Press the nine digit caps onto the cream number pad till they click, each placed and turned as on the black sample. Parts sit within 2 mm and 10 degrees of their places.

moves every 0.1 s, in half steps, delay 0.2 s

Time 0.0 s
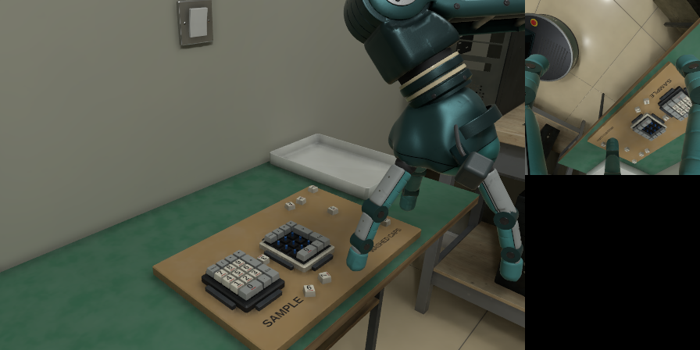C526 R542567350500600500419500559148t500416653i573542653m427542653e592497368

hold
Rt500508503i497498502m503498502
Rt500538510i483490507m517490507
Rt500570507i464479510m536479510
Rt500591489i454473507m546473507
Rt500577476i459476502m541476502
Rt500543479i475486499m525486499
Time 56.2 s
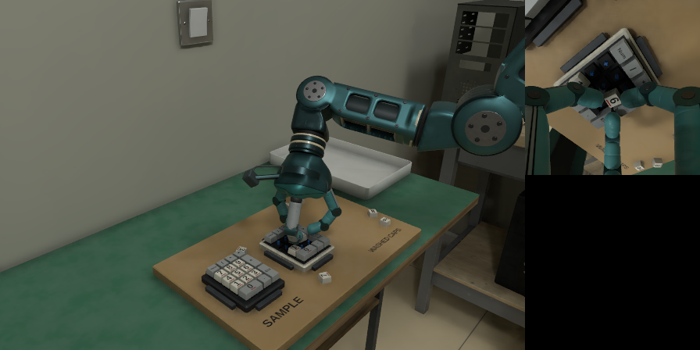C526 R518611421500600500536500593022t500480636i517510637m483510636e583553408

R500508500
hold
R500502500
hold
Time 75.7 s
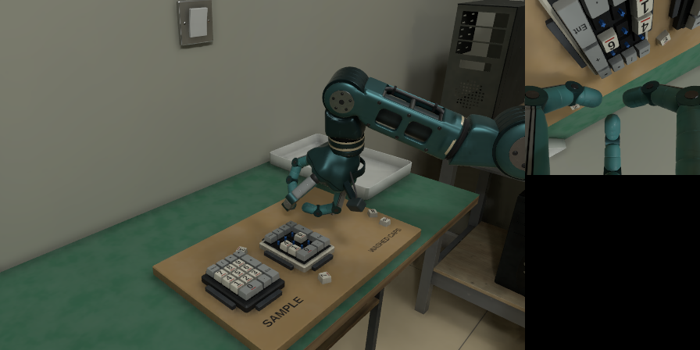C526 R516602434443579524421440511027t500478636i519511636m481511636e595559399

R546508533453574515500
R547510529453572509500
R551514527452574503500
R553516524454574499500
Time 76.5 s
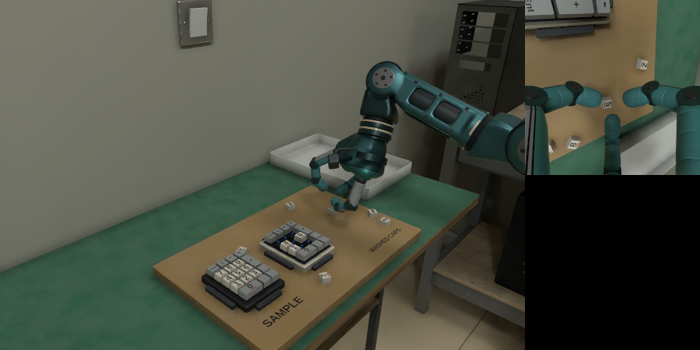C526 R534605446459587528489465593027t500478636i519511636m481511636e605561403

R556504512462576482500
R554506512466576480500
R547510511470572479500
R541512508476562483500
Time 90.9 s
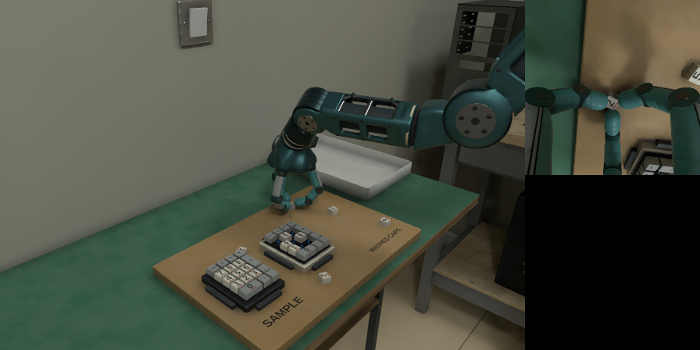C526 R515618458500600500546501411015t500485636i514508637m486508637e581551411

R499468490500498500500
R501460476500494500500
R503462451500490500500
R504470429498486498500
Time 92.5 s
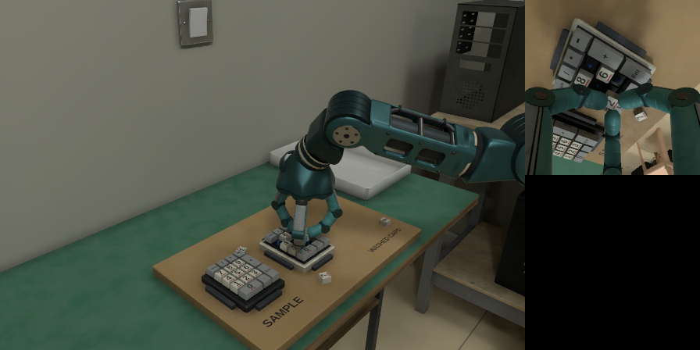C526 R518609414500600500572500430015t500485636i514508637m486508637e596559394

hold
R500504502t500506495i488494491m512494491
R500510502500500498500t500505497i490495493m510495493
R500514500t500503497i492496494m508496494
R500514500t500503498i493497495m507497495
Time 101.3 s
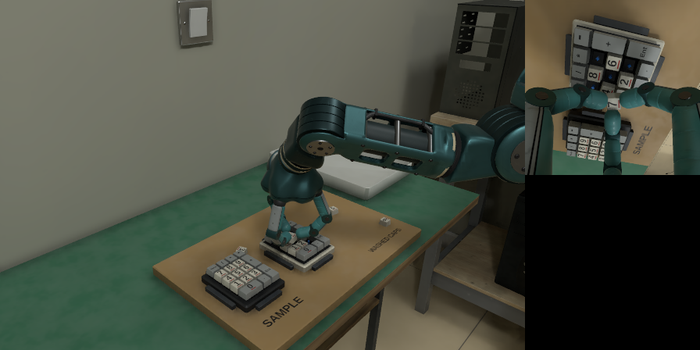C526 R511608414501600506542506409015t500485637i515509637m487507636e584556392

R493506507502512500500t500507495i490494493m508496495
R498504502
hold
hold
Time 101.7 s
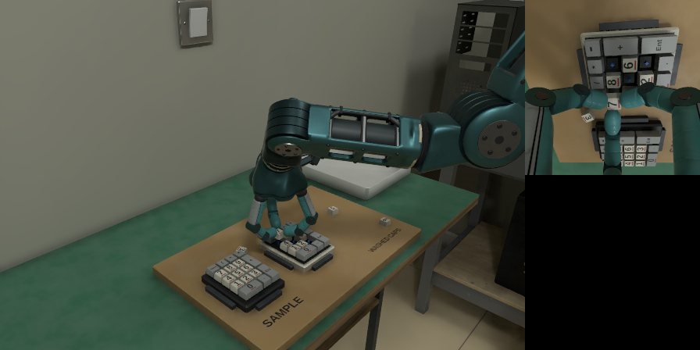C526 R507609418502600507521506402015t500485637i515509637m488507636e575551393

hold
R500504500498500500500t500506496i491495494m506497496
R502508500496500500500t500505497i493496495m504498497
R502510500496500498500t500504497m503498498
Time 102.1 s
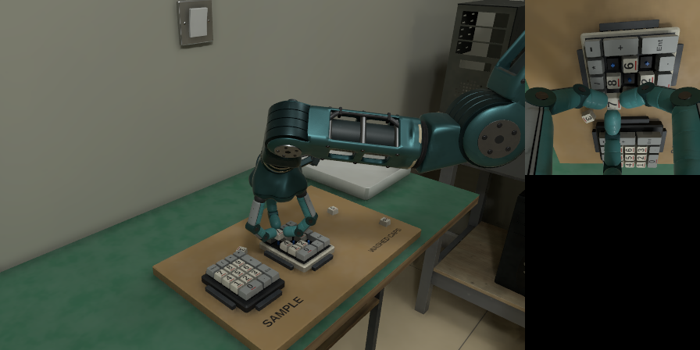C526 R507609418502600507521507402015t500485637i515509637m487507637e575551393

R500512500i494497496
R498510500t500503497i495497496m502499498
R500506500t500502498i496498497m502499499
Rt500501500i499499499m501500500
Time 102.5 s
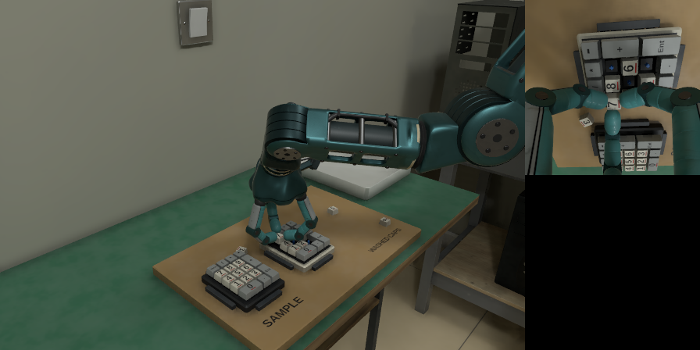C526 R507611418503600505521504402015t500485637i515509637m487507637e575551394

Rt500499500i501500500m499500500
Ri502501500m499501500
Rt500497500m498501500
Ri501500500m498501500
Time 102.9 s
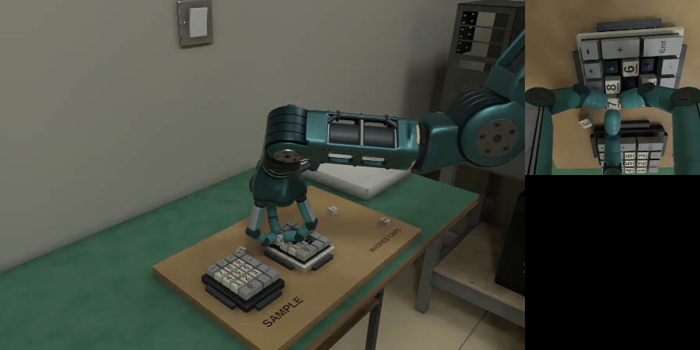C526 R507612418503600505521505402015t500484637i515509637m487507637e575551394

Rm498501500
Ri499499500
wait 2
R500498500494500505500
R502494500489500507500t500503500i497498500m503498500
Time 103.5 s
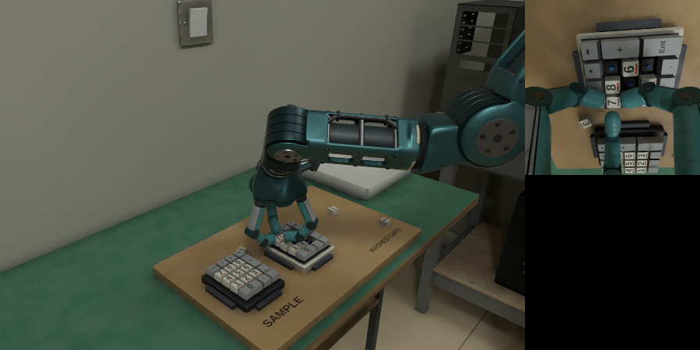C526 R507612418503600505521505402019t500482637i516509637m485509637e575551394

R502494500491500505500t500506500i495497500m505497500
hold
Rt500505499i495497499m505497499
Rt500502498i496498497m504498497
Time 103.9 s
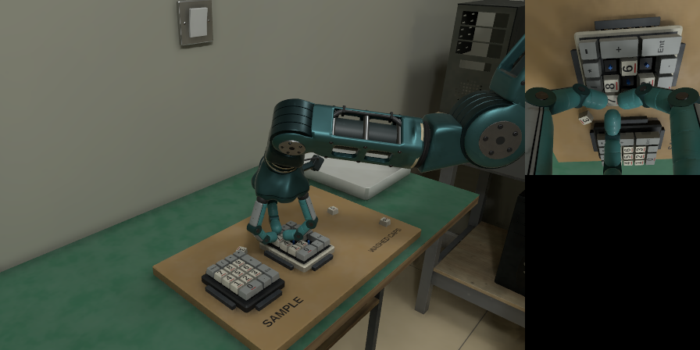C526 R507611418500600500521500402012t500486637i512507637m488507637e577552395

Rt500508495i489494492m511494492
R500502500t500501499i498499499m502499499
R500508500t500505497i493496495m507496496
R500516500t500499502i502501502m498501503
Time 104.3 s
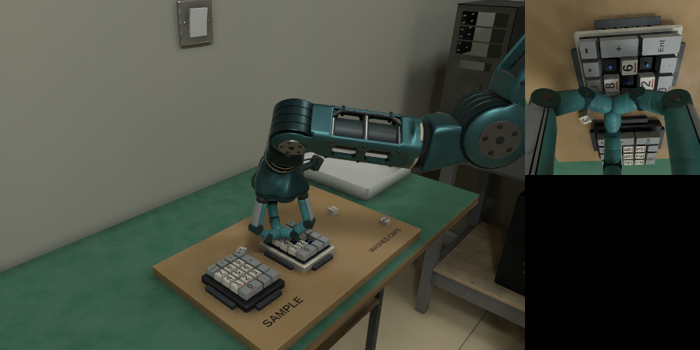C526 R507611418500600500521500402000t500492634i507504634m493504634e577552395

R500520500
R500518500i502501502
R502518500
R502516500t500498502
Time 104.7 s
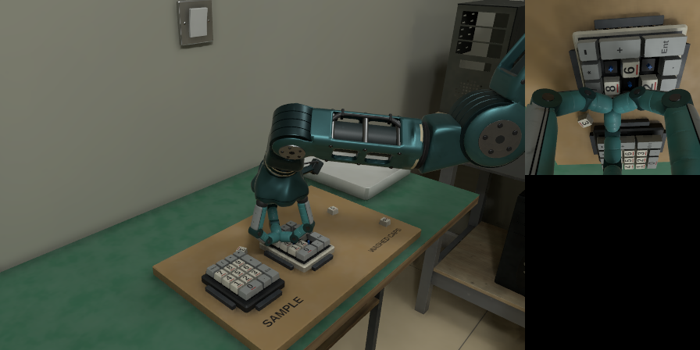C526 R507613418499600500521500402000t500491635i507504635m493504635e577552395

R502506500t500498503i502501503
R502492500t500494503i506503503m495503502
R502486500t500487503i512507503m491505502
R500484500t500484501i513507501m490506501
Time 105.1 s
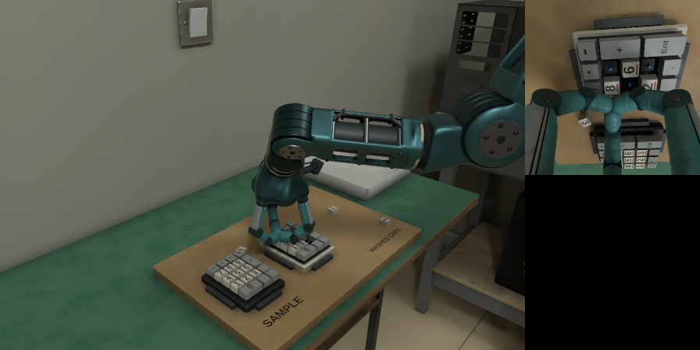C526 R507613418499600500521500402000t500491635i507504635m493504635e577552395

R502490500t500492499i507504499
Rt500499499i502501499
Rt500502499
hold
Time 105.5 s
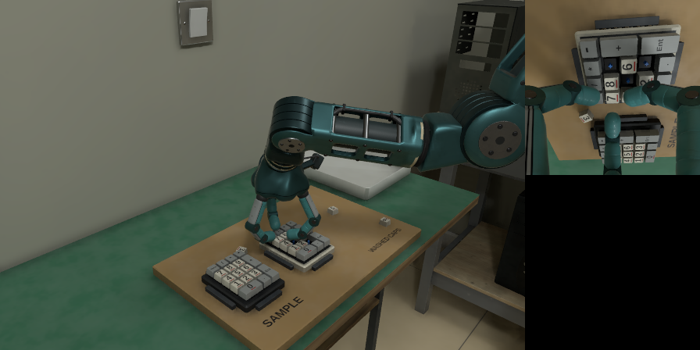C526 R507610418500600500521500402028t500476637i519511637m483510637e577552395

R498500500
R492496501
R482492500500502500500
R464494498500504500500
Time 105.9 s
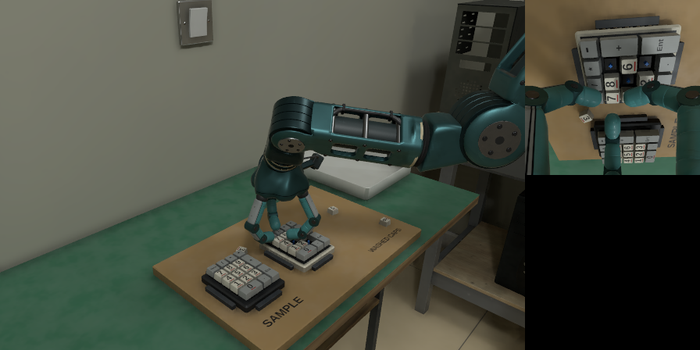C526 R507610418500600500521500402027t500478637i519511637m481511637e577552395

R447500496500506500500
R437502497500506500500
R439504499500506500500
R454506499500506500500
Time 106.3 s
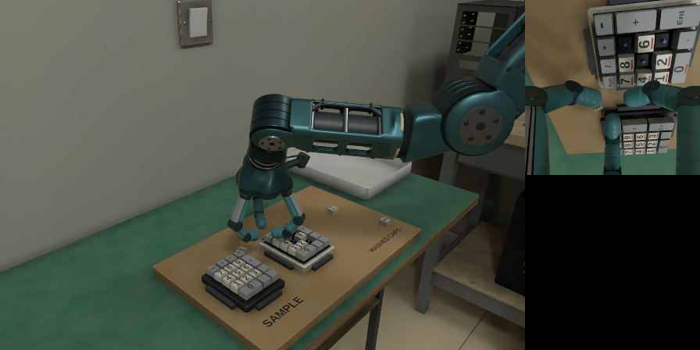C526 R499610417500600500518500402027t500478637i519511637m481511637e569547395

R472506499
R488504499
hold
hold
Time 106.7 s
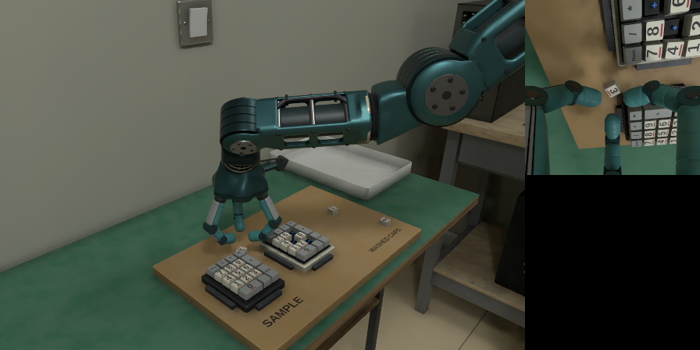C526 R491611417500600500515500401027t500478636i519511637m481511637e557537395

hold
R502512500
R502520498
R502522498
R500518500
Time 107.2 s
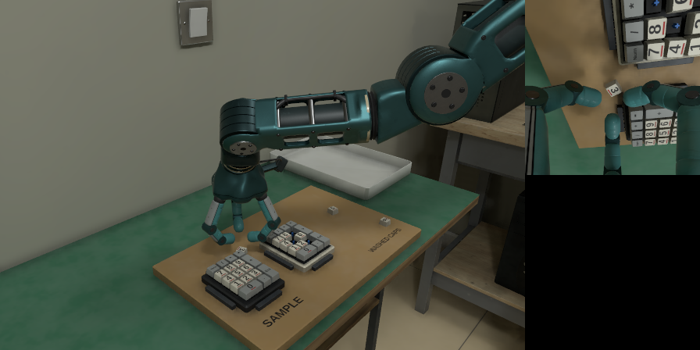C526 R490611417500600500515500401027t500478637i519511637m481511637e557537395

R498516500
R498516500m501500500
R500514500t500503499i496498498m504498498
R500510500t500502500i498499500m501499500
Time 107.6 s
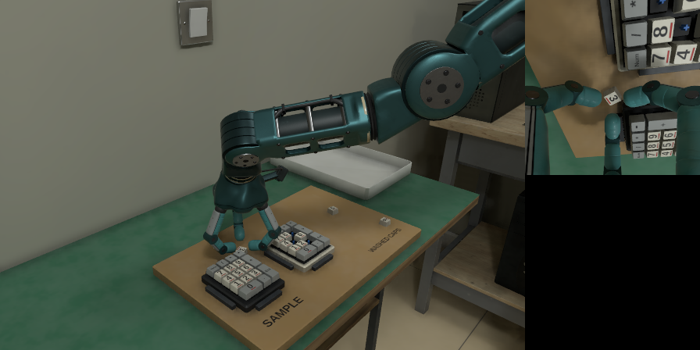C526 R491616417500600500515500401027t500478637i519511637m481511637e555535395

R500504500t500503498i496498497m504497497
R500502500t500500501i501500501m499501501
hold
Rt500501501i499500501m501499501
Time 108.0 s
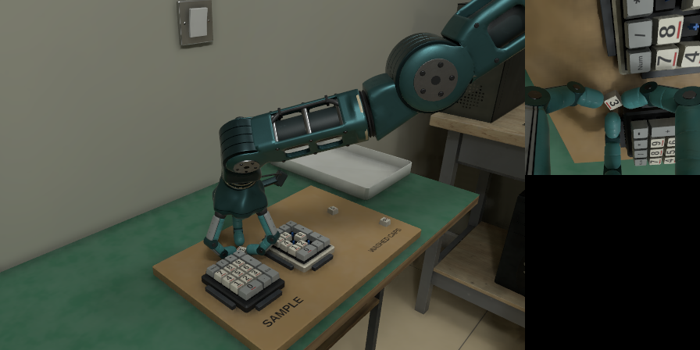C526 R490618417500600500515500401023t500480636i517510636m484510636e553533395

Rt500505500i496498500m504498500
Rt500505500m505497500
Rt500505500i496498500m504497500
Rt500499500i496498501m500500499
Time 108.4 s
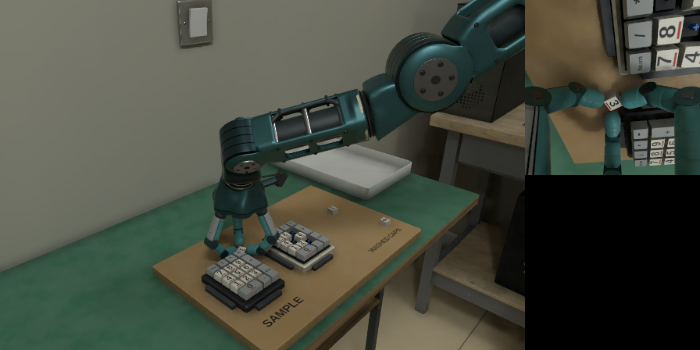C526 R490618417500600500515500401019t500482637i516509636m485509637e553533395

Rt500500499i499500500m502499499
Rt500504497i496498497m506497496
hold
Ri496498497
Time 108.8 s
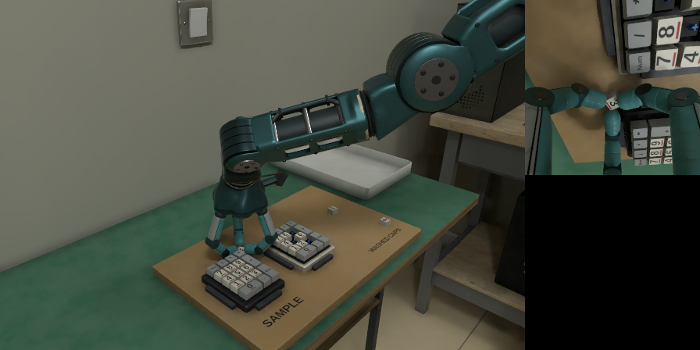C526 R491618417500600500515500401015t500483637i513507637m486508637e553533395

Rt500505497i495497496m507496495
Rm508496495
Rt500506496i494496495m509495494
Ri493496495
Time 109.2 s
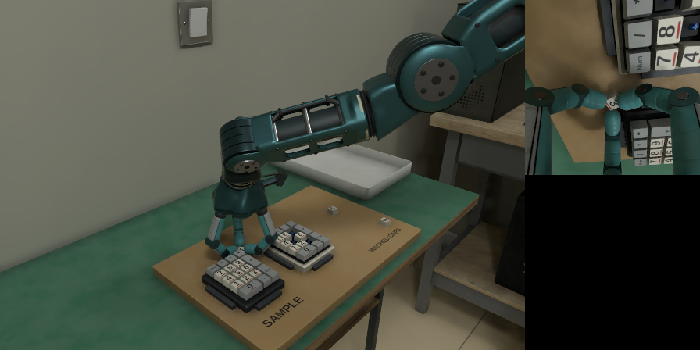C526 R490618417500600500515500401015t500484637i513507636m486508637e553533395

R500500500t500507496m510494494
R500492500i492495494m511494493
R500482500502502500500t500508495i491495494m511494492
R502468502502508504500i490495493m512493491
R506458499501518508500t500509494
